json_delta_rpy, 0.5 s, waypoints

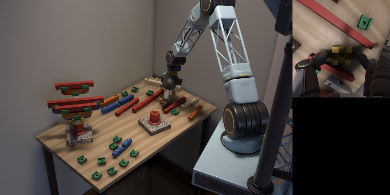R 576 -446 34, 18 -2 -98, 28 -96 7, 65, tips 0 -45 176, 30 122 159, 0 43 178, -30 122 159. Camera -102 1186 1226, 36 -74 -56, -89 -45 1

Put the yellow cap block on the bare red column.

{"arm": {"position": {"x": -0.5, "y": -0.9, "z": -2.2}, "rotation": {"roll": 0.0, "pitch": 0.0, "yaw": 0.8}, "grip": 0.28, "thumb": {"thumb_x": 0.0, "thumb_y": 12.9, "thumb_z": -1.9}, "index": {"index_x": 0.0, "index_y": 0.5, "index_z": -0.5}, "middle": {"middle_x": 0.0, "middle_y": -18.7, "middle_z": -3.7}, "ring": {"ring_x": 0.0, "ring_y": -1.2, "ring_z": 1.1}}}
